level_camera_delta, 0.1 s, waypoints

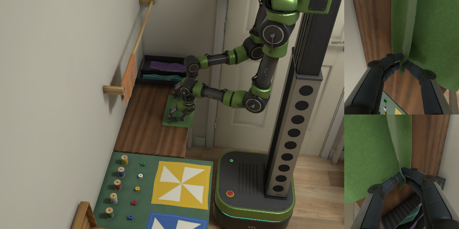R 29 1476 1769, -59 80 8, -79 -60 11, 0, tips 0 -4 145, 12 7 147, -12 8 147. L 3 1476 1577, -60 80 8, 79 60 -10, 0, tips 0 5 146, 12 -5 147, -12 -5 148. Base. Camera 1506, 0 68 74, 100 0 0

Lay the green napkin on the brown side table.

R503494500500500500546t500472500i500524500m500523499 L503494499500500499546t500528500i500474499m500475498 B500500500
